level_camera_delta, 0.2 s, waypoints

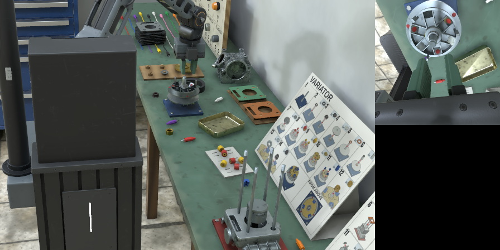R 44 782 1728, -1 100 5, 98 0 21, 24. Base. Camera 946, 3 50 87, 100 -6 0

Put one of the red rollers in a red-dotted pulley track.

R535495417499507500500 B500500500
